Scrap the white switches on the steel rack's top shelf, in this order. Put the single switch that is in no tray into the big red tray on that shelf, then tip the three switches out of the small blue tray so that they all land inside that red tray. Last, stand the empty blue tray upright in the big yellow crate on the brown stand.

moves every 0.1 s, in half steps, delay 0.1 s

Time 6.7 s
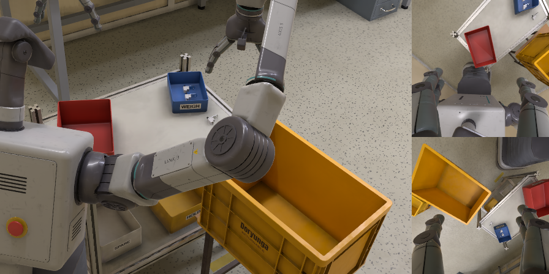C543 R536695516500600500401500516126t500425646i512574647m488574647e530680432 L430689548500600500599500484126t500575645i512426647m488426647e347674537

R498496498 L498498498
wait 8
R496498499
R496504509500498500500t500506500i500494500m500494500
R492510524500494500500t500512500i500489500m500489500
R491520538500490500500t500511500i500489500m500489500
R487528551500486500500t500509499i500490499m500490499
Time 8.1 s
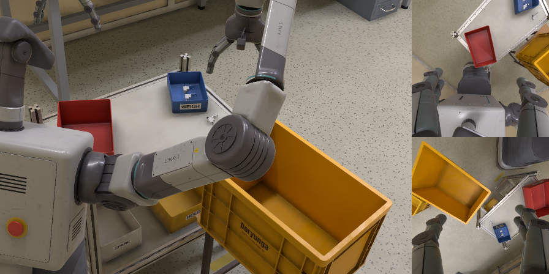C543 R536696518500600500401500515119t500432646i512567647m488567647e530680433 L430689548500600500599500484126t500575645i512426647m488426647e347673537

R483540562500482500500t500507500i500489500m500489500
R479548571502480500500t500506500i500489500m500489500
R479552575502480500500t500506500i500488500m500488500
R482552577502480500500t500506500i500489500m500489500
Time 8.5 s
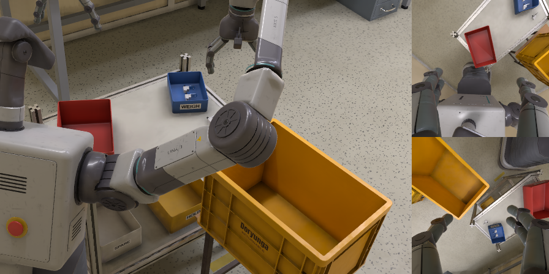C543 R533705531500600499400500503094t500442646i512553647m488553647e531678442 L430689548500600500599500484126t500575645i512426647m488426647e347674537

R485554572502480500500t500507500i500489500m500489500
R485558572502478500500t500508500i500488500m500488500
R488560567502480500500t500509500i500488500m500488500
R492560565502480500500t500509500i500494500m500494500
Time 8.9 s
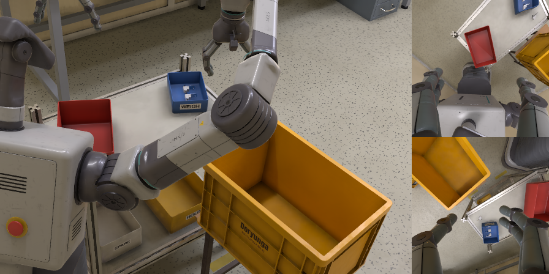C543 R530719549500600499401500486069t500452646i512538647m488538647e533677457 L430689548500600500599500484126t500575645i512426647m488426647e347673537

R492566565502480500500t500509500i500495500m500495500
R490570565502480500500t500509500i500496500m500496500
R491568563502482500500t500503500i500499500m500499500
R493568560502482500500t500508499i500492499m500492499
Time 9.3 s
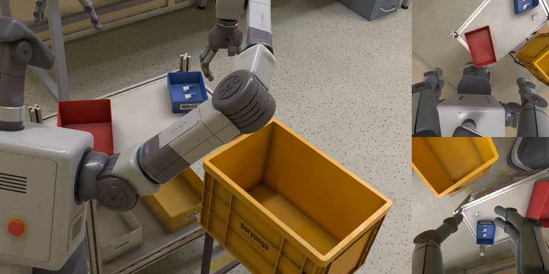C543 R529732561500600500404500473053t500461646i512532647m488532647e533678466 L430689548500600500599500484126t500575645i512426647m488426647e347673537

R491572563502482500500t500503500i500498500m500498500 L497496496
R489574561502482500500t500505500
R491572559502482500500i500502500m500502500e505538572
R492574556502482500500e509548572
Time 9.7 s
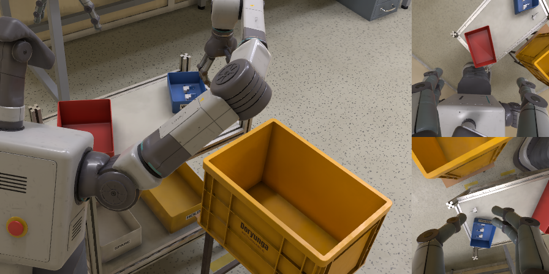C543 R527747575500600500408500461044t500467646i512528647m488528647e532681480 L430688548500600500599500484126t500575645i512426647m488426647e347673537

R496578554502482502500e503546569
R495578552502482502500e492538569
R494582544502484500500e494540564
R493580538502484500500e502552557
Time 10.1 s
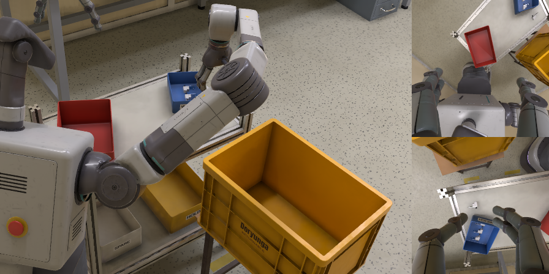C543 R527764587499600500414499449044t500469646i512530647m488530647e533690493 L430689548500600500599500484126t500575645i512426647m488426647e347674537

R495576527502486500500e505554548
R498566521502490500500
R499548514502494500500
R500530510500496500500
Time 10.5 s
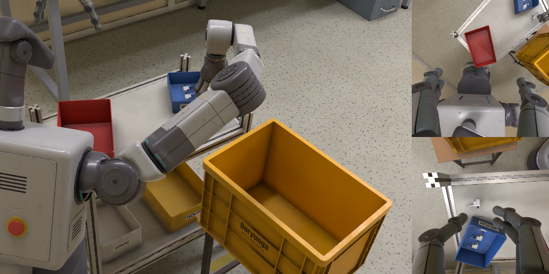C543 R526781594500600500419500441044t500469646i512530647m488530647e534698501 L430689548500600500599500484126t500575645i512426647m488426647e347673537

R501514504
hold
hold
hold
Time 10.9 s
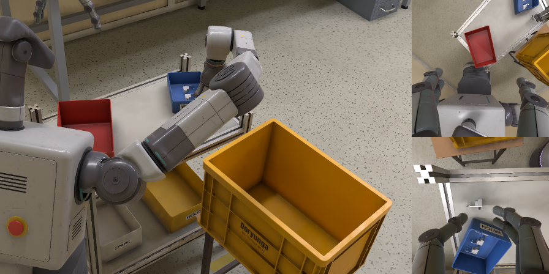C543 R526785595499600500420499440044t500469646i512530647m488530647e533700503 L430688548500600500599500484126t500575645i512426647m488426647e347673537

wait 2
R497492496
R497492494
hold
R497496496
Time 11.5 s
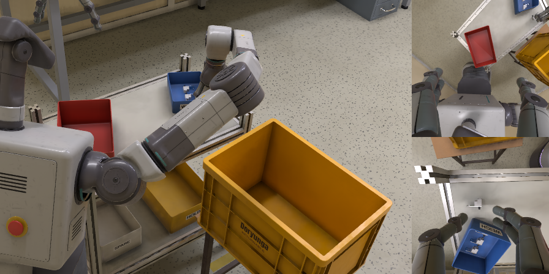C543 R526785595499600500420500440044t500469646i512530647m488530647e533700503 L430688548500600500599500484126t500575645i512426647m488426647e347673537

hold
Rt500502500i500499500m500499500
R498498498
R500504500t500510498i500493499m500493499
R502512500t500502500i500497500m500497500
R504518497t500508498i500494499m500494499
R504526497502502498500t500498501i500501501m500501501
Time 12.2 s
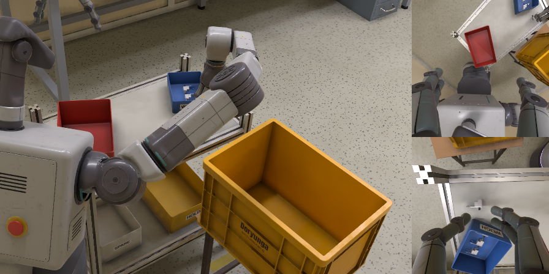C543 R527786595499600500420499440034t500475645i512526646m488526646e533701503 L430688548500600500599500484126t500575645i512426647m488426647e347673537

R504530499502504498500
R504532499500504500500t500496501
R504528499i500501500m500501500
R502522498500502500500
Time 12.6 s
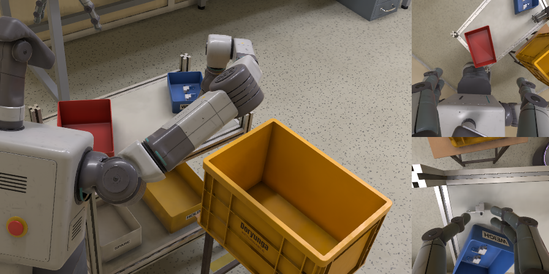C543 R528793595500600500419500441035t500474646i512526647m488526647e534703505 L430688548500600500599500484126t500575645i512426647m488426647e347673537

R500514498
R498506498
R498500498
hold
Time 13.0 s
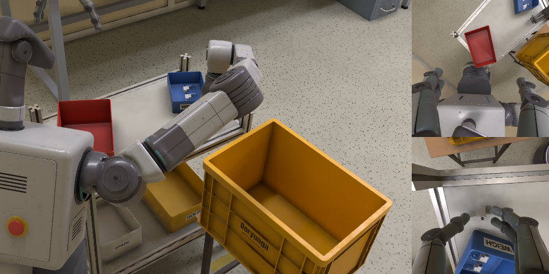C543 R528797595500600500419500442037t500473646i512526647m488526647e534704506 L430688548500600500599500484126t500575645i512426647m488426647e347673537

hold
R500496498
R499500496
R499504496
R497506496
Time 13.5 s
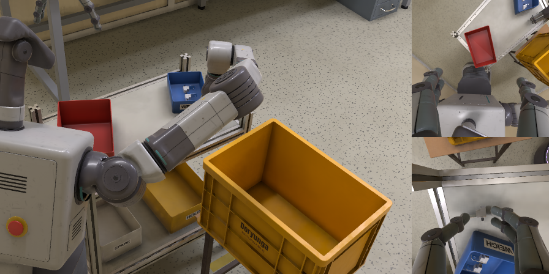C543 R528798595500600500419500442037t500473646i512526647m488526647e534705506 L430688548500600500599500484126t500575645i512426647m488426647e347673537

R495506497
R495506497
R497506496
R498504498
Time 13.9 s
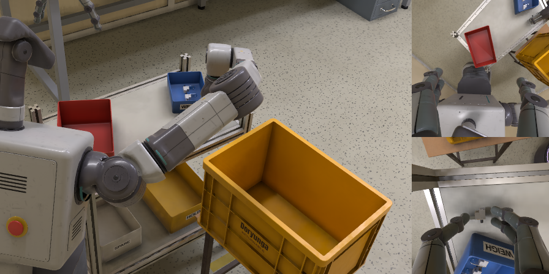C543 R528800595500600500419500442037t500473646i512526647m488526647e534705506 L430688548500600500599500484126t500575645i512426647m488426647e347673537

R498504498
R498502498
R499502496
R500500498
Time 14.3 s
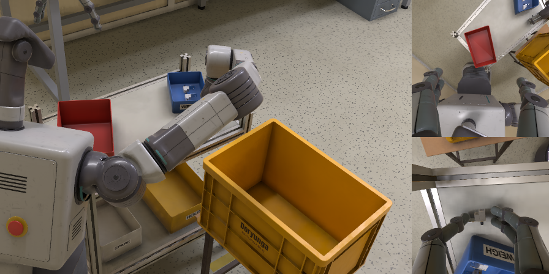C543 R528802595500600500419500442037t500473646i512526647m488526647e534706507 L430688548500600500599500484126t500575645i512426647m488426647e347673537

R500500498
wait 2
R498496498
hold
R500498498
hold
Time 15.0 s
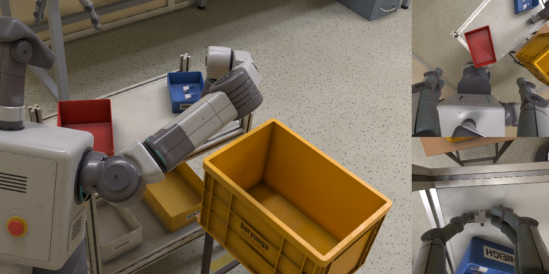C543 R528802595500600500419500442037t500473646i512526647m488526647e534706507 L430688548500600500599500484126t500575645i512426647m488426647e347673537

R497498496
hold
R498498498
R500500498
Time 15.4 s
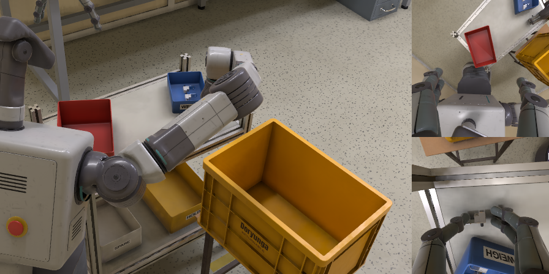C543 R528803595500600500419500442037t500473646i512526647m488526647e534706507 L430688547500600500599500484126t500575645i512426647m488426647e347673537

R498496498
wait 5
R500496498
R500494498
hold
hold
hold
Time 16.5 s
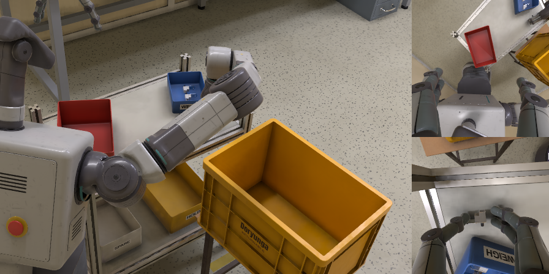C543 R528803595500600500419500442037t500473646i512526647m488526647e534706507 L430688548500600500599500484126t500575645i512426647m488426647e347673537

Rt500505500i500495500m500495500
hold
Rt500505500i500495500m500495500
Rt500505500i500495500m500495500
Rt500505500i500495500m500495500
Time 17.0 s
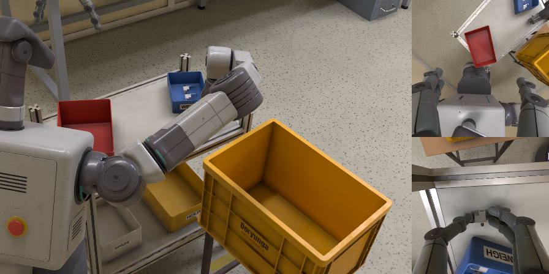C543 R528802595500600500419500442025t500479646i512521647m488521647e534706507 L430688548500600500599500484126t500575645i512426647m488426647e347673537

Rt500505500i500495500m500495500
Rt500505500i500495500m500495500
Rt500501500i500495500m500499500
Rt500503499i500498499m500497499
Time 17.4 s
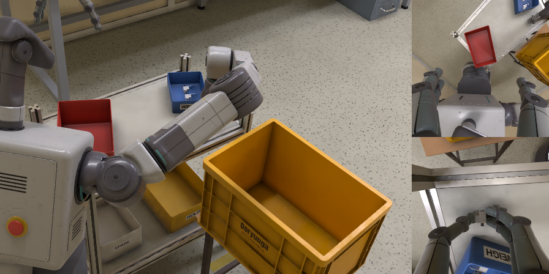C543 R528802595500600500419500442018t500482646i512517647m488517647e534706507 L430688548500600500599500484126t500575645i512426647m488426647e347673537

Rt500507497i500495498m500494498
Rt500512495i500493497m500492497
Ri500492497m500491497
Rt500511496
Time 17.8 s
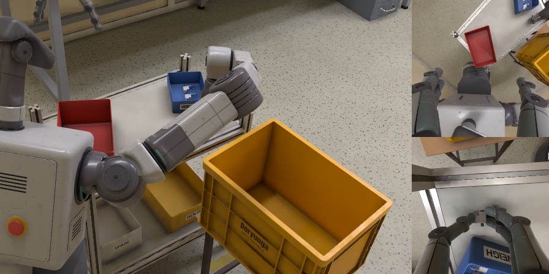C543 R528803595500600500419500442016t500483645i512516647m488517647e534706507 L430688548500600500599500484126t500575645i512426647m488426647e347673537

hold
Ri500492497
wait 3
R500484498
R500470498
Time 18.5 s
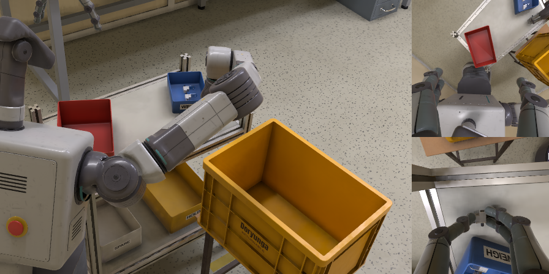C543 R528802595500600500419500442016t500484645i512516647m488516647e534706507 L430689548500600500599500484126t500575645i512426647m488426647e347673537

R498456498502500500500
R493446495
R482432493500502500500
R469422487498504502500
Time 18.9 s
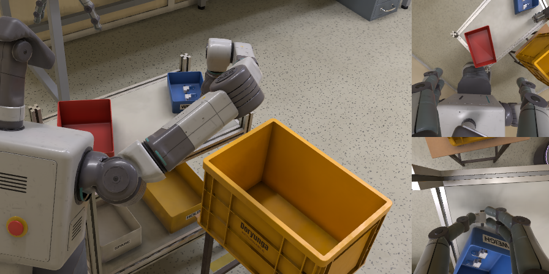C543 R527793595500600501419500442016t500484645i512516647m488516647e534703504 L430688548500600500599500484126t500575645i512426647m488426647e347673537

R456426484496506503500
R445434480496508503500e497486492
R437446477497510505500e501496496
R432454476497510505500e498494498
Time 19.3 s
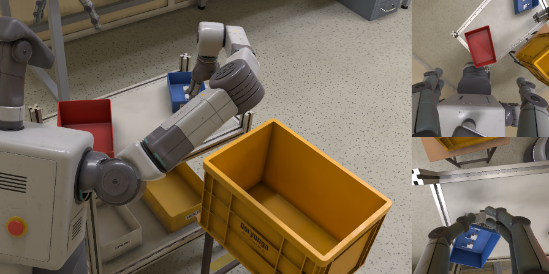C543 R518779591498600499416498446015t500484645i512516647m488516647e533697501 L430688548500600500599500484126t500575645i512426647m488426647e347673537

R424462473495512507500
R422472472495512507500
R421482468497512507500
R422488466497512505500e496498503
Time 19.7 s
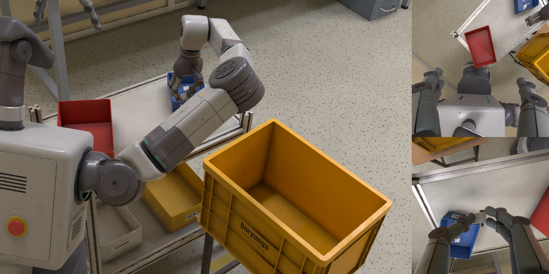C543 R501773585493600497411492454015t500484645i512516647m488516647e532692498 L430689548500600500599500484126t500575645i512426647m488426647e347673537

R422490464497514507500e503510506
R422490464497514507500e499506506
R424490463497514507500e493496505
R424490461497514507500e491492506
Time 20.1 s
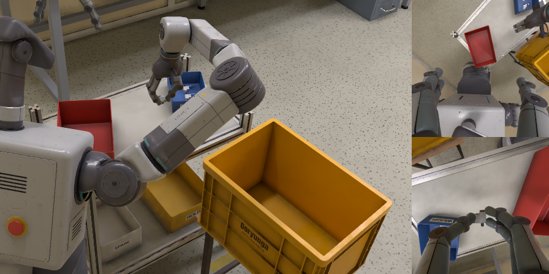C543 R486772579489599496408489462015t500484645i512516647m488516647e533693497 L430689548500600500599500484126t500575645i512426647m488426647e347673537

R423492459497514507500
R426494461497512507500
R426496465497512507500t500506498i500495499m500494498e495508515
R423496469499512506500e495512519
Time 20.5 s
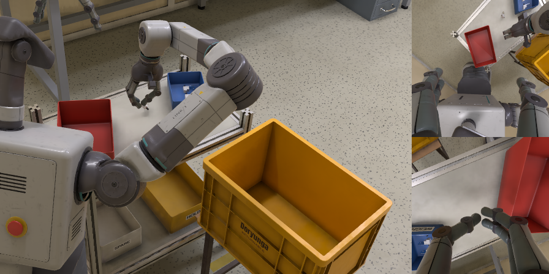C543 R471771571485599496405484472000t500493642i512509644m488509644e531690497 L430688547500600500599500484126t500575645i512426647m488426647e347673537

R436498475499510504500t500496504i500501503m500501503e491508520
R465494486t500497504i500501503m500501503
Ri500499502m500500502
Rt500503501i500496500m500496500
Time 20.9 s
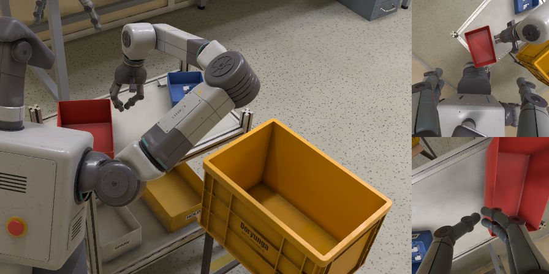C543 R460771568482598496404482477000t500492645i512509647m488509647e530690499 L430688548500600500599500484126t500575645i512426647m488426647e347673537

Rt500502499i500498499m500498499
Rt500501500m500499500
R497496505502500500500t500480506i500520505m500520505
R498496511t500453507i500551506m500551506
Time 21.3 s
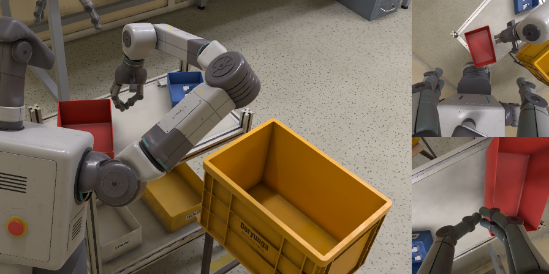C543 R460771568482598496404481477000t500493645i512507646m488507646e530691499 L430688548500600500599500484126t500575645i512426647m488426647e347673537

R499496516504502501500t500441501i500554502m500558501
R502496522507502503500t500451494i500547495m500546495
R503496528509502502500t500473493m500525493
R502496532509502502500
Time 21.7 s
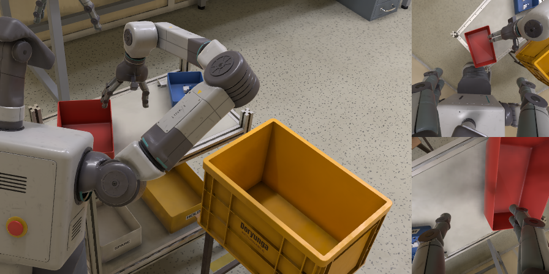C543 R461770572481598500404481477118t500431648i512566650m488566649e529691500 L430688548500600500599500484126t500575645i512426647m488426647e347673537

R501498536509504502500i500505498m500505498
R501498540509504504500
R503500538511502504500
R503500536511502502500
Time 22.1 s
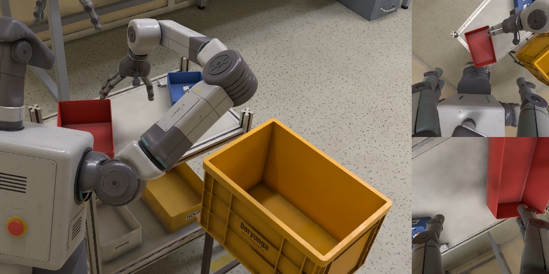C543 R461770581478597506404480478126t500425646i512574647m488574646e529692502 L430688548500600500599500484126t500575645i512426647m488426647e347673537

R503498536511502502500
R503496536511502502500e499516516
R503498536511502504500
R503500536511504504500
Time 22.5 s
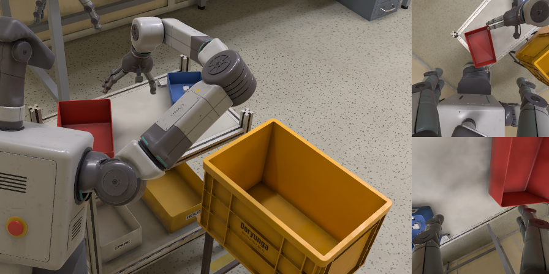C543 R462771589477596514405480478126t500425645i512574647m488574646e528693504 L430688548500600500599500484126t500575645i512426647m488426647e347673537

R501498536511504504500
R499496537511502502500e500524520
R498500535511502502500e506532519
R503502536511502502500e502528520
